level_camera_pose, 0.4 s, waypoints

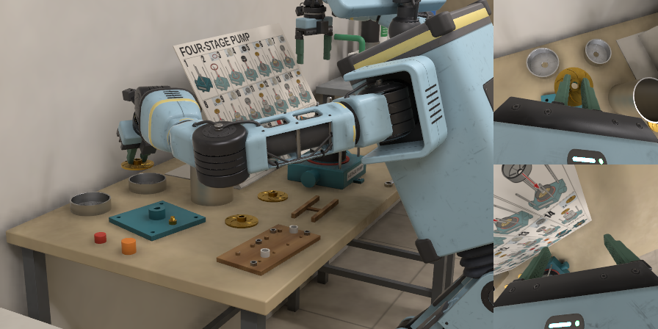R 202 376 2263, 1 100 0, 77 0 64, 101. L -253 503 1655, -29 75 59, 90 0 44, 21. Base. Camera 638, 0 30 95, 100 0 0
R550594816501600500577500564101 L437626664471575559590500544021 B500500500

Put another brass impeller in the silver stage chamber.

L469615680490575565599499516000
